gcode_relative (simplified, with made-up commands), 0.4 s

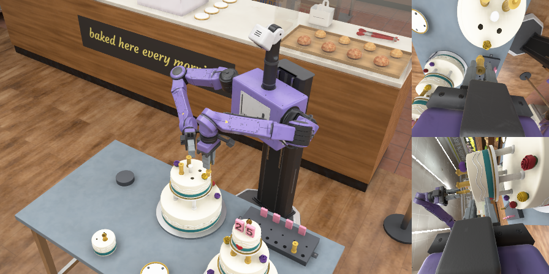R 461 -41 941, 52 85 0, 0 0 -100, 22. L 539 178 1073, 0 0 -100, -95 -32 0, 22. Base. Camera 1330 1168 2202, -48 -62 -62, -79 61 1

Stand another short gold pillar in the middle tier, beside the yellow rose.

T2 G91 G1 X23.9 Y-43.3 Z-1.8 A0.0 B0.0 C0.2 S0.0
